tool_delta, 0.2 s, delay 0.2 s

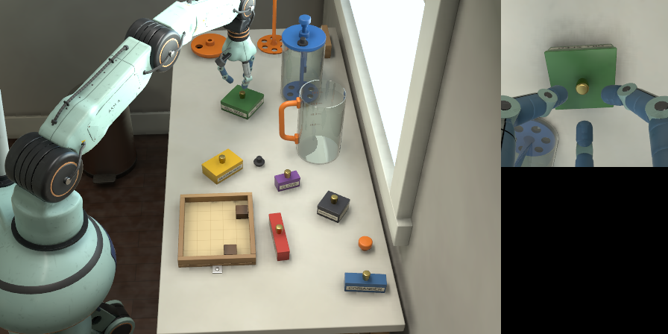R -34 1247 1675, 2 100 2, -43 -1 90, 38, tips 0 -27 146, 24 14 146, -24 14 146. Base. Camera 1350, 0 69 72, 100 0 0

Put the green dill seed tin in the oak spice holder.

R495500499500499500500t500500500i501500500m500500500 B500500500
